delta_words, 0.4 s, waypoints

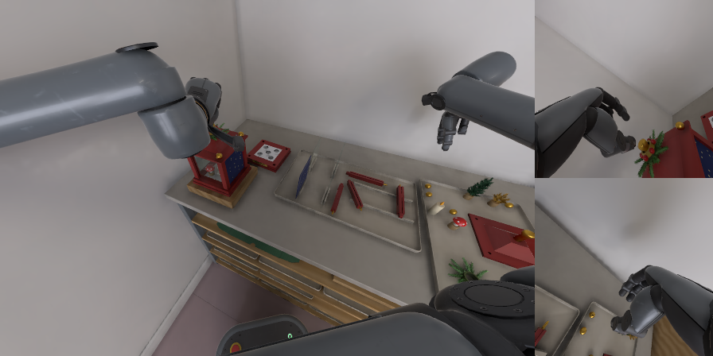R 566 333 472, 19 93 -32, 58 16 80, 40, tips 17 19 123, 26 75 124, 6 75 124, -13 40 67. L -142 213 432, -23 72 66, -13 64 -75, 17, tips 17 -23 124, 25 -69 125, 6 -44 75, -13 -40 67. Base. Camera 516, 0 72 69, 100 0 0

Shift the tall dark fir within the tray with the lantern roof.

R right 127 up 53 near 74 tipaway 5 cw 21 tipright 6 open 1t500500500i500500500m500500500r500500501 L right 0 tipaway 0 close 1t500499499i500500500m500500500r500501500 B500500500
